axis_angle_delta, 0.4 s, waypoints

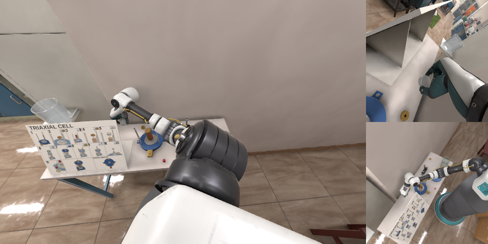R 549 -396 126, 4 -7 -100, 88 48 0, 19, tips 15 22 125, 15 69 125, 7 45 64, -10 42 57, -22 41 52. Base. Head -69 50. Camera 22 -77 714, 23 -60 -77, -93 -36 1

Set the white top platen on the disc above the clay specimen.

position: -3.8 1.6 7.5; rotation: 0.06 0.02 -1.00 9.3; gripper: 0.4; thumb: 0.1 0.8 -0.1; index: 0.2 -0.7 -0.1; middle: 0.0 0.0 0.1; ring: 0.0 0.0 0.0; little: 0.0 0.0 0.0
base: 0.0 0.0 0.0
head: 0.1 0.0
